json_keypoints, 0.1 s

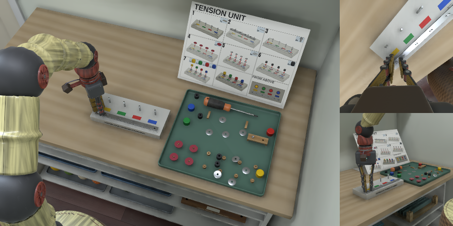R 488 287 54, 0 0 -100, -43 -90 0, 15. Camera 35 -401 1153, 44 35 -83, 60 -80 -3
{"arm": {"points": [488.7, 285.9, 173.7, 496.0, 302.2, 53.7, 481.0, 270.8, 53.6]}}

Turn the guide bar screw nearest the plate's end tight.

{"arm": {"points": [490.0, 289.2, 173.9, 488.8, 306.8, 53.9, 490.0, 272.0, 53.9]}}
